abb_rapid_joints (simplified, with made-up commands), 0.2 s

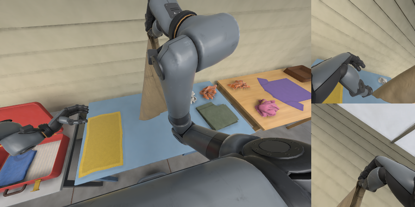R joints 37 -1 -19 144 -17 -90 14, 500 -97 1578, 79 14 -59, 58 10 81, 0, tips 16 39 123, 24 49 124, 6 51 124, -13 48 121. L joints 85 96 -126 102 -135 -40 -65, 491 264 1234, 8 -93 -35, -100 -8 0, 61, tips 17 -8 124, 27 -85 125, 6 -86 124, -16 -85 121. Torso joints 938. Base. Head -14 52. Camera 124 -18 1686, 60 -15 -78, -25 -97 0
T_ROB_R: MoveAbsJ [37.3,-1.0,-19.3,143.6,-16.7,-90.1,13.9], v10, fine, tool0;
T_ROB_R: g_MoveTo 0.0;
T_ROB_R: Set_thumb [15.6,39.1,123.1];
T_ROB_R: Set_index [23.6,48.6,124.1];
T_ROB_R: Set_middle [5.6,51.4,124.0];
T_ROB_R: Set_ring [-12.6,47.6,121.3];
T_ROB_L: MoveAbsJ [85.4,96.3,-125.7,102.1,-135.1,-40.4,-65.2], v10, fine, tool0;
T_ROB_L: g_MoveTo 61.0;
T_ROB_L: Set_thumb [17.0,-7.8,124.0];
T_ROB_L: Set_index [27.1,-85.2,124.6];
T_ROB_L: Set_middle [5.6,-85.5,124.4];
T_ROB_L: Set_ring [-16.0,-84.9,121.4];
Set_torso [938.2];
Set_base [0.0,0.0,0.0];
Set_head [-14.3,51.6];

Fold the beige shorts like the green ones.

T_ROB_R: MoveAbsJ [36.9,-3.1,-18.7,143.5,-17.4,-89.0,11.5], v50, fine, tool0;
T_ROB_R: Set_thumb [20.5,66.6,110.1];
T_ROB_R: Set_index [22.3,32.8,116.7];
T_ROB_R: Set_middle [5.6,44.3,120.5];
T_ROB_R: Set_ring [-13.1,48.1,120.8];
T_ROB_L: MoveAbsJ [85.4,96.1,-125.8,102.1,-134.8,-40.5,-64.8], v10, fine, tool0;
T_ROB_L: g_MoveTo 61.2;
T_ROB_L: Set_thumb [16.9,-7.9,124.0];
T_ROB_L: Set_index [27.0,-85.0,124.4];
T_ROB_L: Set_middle [5.6,-85.5,123.9];
T_ROB_L: Set_ring [-16.3,-85.1,121.4];
